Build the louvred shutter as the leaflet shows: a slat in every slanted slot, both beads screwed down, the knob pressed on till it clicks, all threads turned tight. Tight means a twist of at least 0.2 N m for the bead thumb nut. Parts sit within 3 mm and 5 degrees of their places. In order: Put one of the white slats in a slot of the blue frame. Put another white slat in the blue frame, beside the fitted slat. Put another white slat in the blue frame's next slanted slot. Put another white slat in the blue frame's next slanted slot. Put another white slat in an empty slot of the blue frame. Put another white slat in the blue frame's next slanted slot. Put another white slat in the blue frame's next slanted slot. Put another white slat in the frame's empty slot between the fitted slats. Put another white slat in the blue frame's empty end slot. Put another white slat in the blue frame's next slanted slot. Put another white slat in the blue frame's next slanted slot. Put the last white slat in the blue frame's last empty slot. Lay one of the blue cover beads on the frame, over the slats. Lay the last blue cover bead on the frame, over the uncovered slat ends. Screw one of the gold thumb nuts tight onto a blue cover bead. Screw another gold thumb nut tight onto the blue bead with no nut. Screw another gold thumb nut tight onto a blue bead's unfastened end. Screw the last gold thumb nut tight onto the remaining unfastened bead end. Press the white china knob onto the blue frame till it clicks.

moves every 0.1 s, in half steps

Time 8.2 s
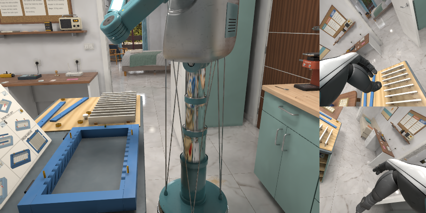C520 R548542676500600500416500554096t515488623i521606624m504606625e617440674 L447516572500600500542500409021t515473625i521436626m504437626e457506490

L459450408498524500500t500498499i500504499
L464448403500522500500t501488496i500511497m500505498
L470448401500520498500t500498500i500501500m500502500
L479450400498518498500t500492498i500505499m500503499
L484450401498518500500t501486495i499508497m500505498e537448424
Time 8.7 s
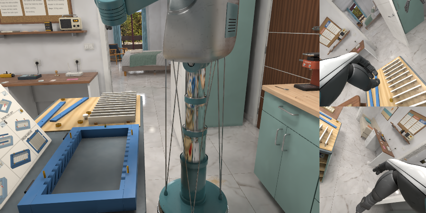C520 R548542676500600500416500554096t515488623i521606624m504606625e617440674 L439502546500600500524500403007t516464623i521443624m504440625e461489464

L491450400500516500500t500503501i500499500m500500501e544474441
L497452398498516498500t499506503i500494502m500498501e540500463
L504454397498514498500
L507458402498512498500
L507468420496508497500t500501500e519504487
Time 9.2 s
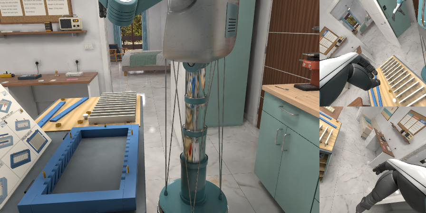C520 R548542676500600500416500554096t515488623i521606624m504606625e617440674 L439489520499600502511502401013t515467625i521439626m504439625e471490455

L505480444496506497500e516490483
L504492470e511490488
L502498490
hold
hold
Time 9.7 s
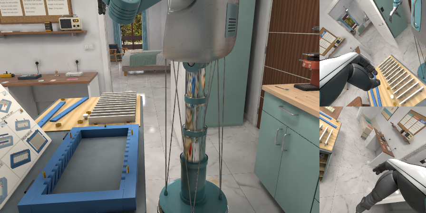C520 R548542676500600500416500554096t515488623i521606624m504606625e617440674 L440487515500600500509500400013t515467624i521439626m504439625e473488453

R500502500 L498502500
R500506500e502508498 L498506500e498508502
R500512500e505516497 L500514500e498516502
R500518500e505522497 L500520500e498524502
R500526500e504528499 L500526500e497530504
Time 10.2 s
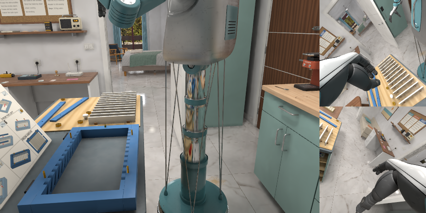C520 R548545676500600500416500554096t515488623i521606624m504606625e617443673 L440491515500600500509500400013t515467624i521439626m504439625e473491453

R500532500e502534498 L500532500e497536504
R500538500e502540498 L500538500e497542504
R500544500e502546498 L500544500e499548504
R500550500e502552500 L500550500e501552504
R500556500e502558502 L500556500e503556505
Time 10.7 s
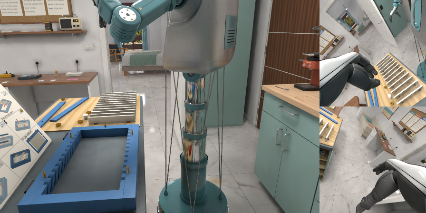C520 R548557676500600500416500554096t515488623i521606624m504606625e618455673 L440503515500600500509500400013t515467624i521439626m504439625e472503454

R500552500e502554502 L500552500e501552504
R500544500e500544500 L500544502e499546504
R500540500e500538500 L500540502e497542504
R500540500e500540500 L500542500e498544502
R500542500e500542500 L500542500e498546502
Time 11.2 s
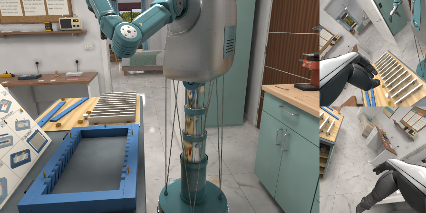C520 R548569676500600500416500554096t515488623i521606624m504606625e618467674 L439515515500600500509500400013t515467624i521439626m504439625e472516455

R500544500e500542500 L500542500e497546504
R500542500e498540500 L500540500e498544502
R500542500e498542500 L500542500e498544502
R500544500e500544500 L500546500e499548504
R500544500e498542502 L500544500e499546504
